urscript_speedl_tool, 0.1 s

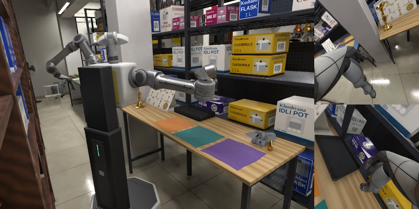R 382 375 1454, 0 100 1, 45 -1 89, 50, tips 13 18 134, 25 84 135, 7 84 136, -11 43 71. L -811 327 1746, 0 100 0, -55 0 -84, 104, tips 9 10 133, 25 -112 135, 7 -113 135, -11 -113 131. Base. Camera 597, -2 28 96, 100 6 0

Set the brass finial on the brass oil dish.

speedl(in_tool([-0.181, -0.120, 0.042, 0.04, 0.06, 0.37]), a=5) # right
rq_move(133) # right
set_thumb([0.000, 0.000, 0.000]) # right
set_index([0.000, 0.000, 0.000]) # right
set_middle([0.000, 0.000, 0.000]) # right
set_ring([0.000, 0.000, 0.000]) # right
speedl(in_tool([0.004, 0.000, -0.002, 0.00, 0.00, 0.00]), a=5) # left
rq_move(0) # left
set_thumb([0.000, 0.000, 0.000]) # left
set_index([0.000, 0.000, 0.000]) # left
set_middle([0.000, 0.000, 0.000]) # left
set_ring([0.000, 0.000, 0.000]) # left
set_base([0.000, 0.000, 0.00])
